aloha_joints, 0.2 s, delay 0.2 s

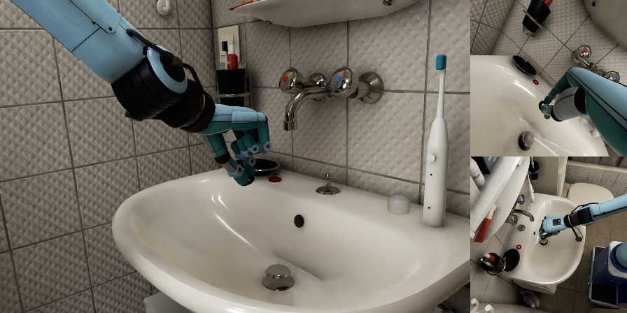R joints -1 -10 13 132 -41 -15 29, 789 61 60, 35 4 -94, 90 25 35, 0, tips 18 48 148, 19 71 150, 8 52 80, -12 49 71, -26 48 64. Camera 379 -487 253, 57 79 -23, 80 -59 -6
[-0.013, -0.167, 0.221, 2.297, -0.711, -0.266, 0.514, 0.00, 0.018, 0.048, 0.148, 0.019, 0.071, 0.150, 0.008, 0.052, 0.080, -0.012, 0.049, 0.071, -0.026, 0.048, 0.064]

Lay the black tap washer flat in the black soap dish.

[-0.182, -0.006, 0.193, 2.140, -0.679, -0.202, 0.585, 0.00, 0.019, 0.055, 0.146, 0.020, 0.064, 0.147, 0.008, 0.052, 0.078, -0.012, 0.051, 0.069, -0.025, 0.049, 0.063]
